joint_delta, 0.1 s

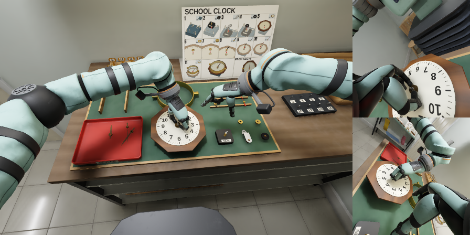R joints 72 79 -65 123 104 -53 13, 448 -169 132, 0 0 -100, 50 87 1, 60, tips 13 -11 103, 13 87 105, 5 36 62. L joints 84 25 -71 74 143 -93 -52, 436 -46 67, -1 0 -100, 76 65 -1, 6, tips 15 -25 90, 15 -51 91, 6 -37 60. Torso joints 226. Base. Head -5 46. Camera 149 -8 519, 58 -6 -81, -8 -100 1

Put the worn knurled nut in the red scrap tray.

R500500500501499500501499t500501500i500502500m501500500 L492522502537462555540494t501491497i502508497m500500497 B500500500
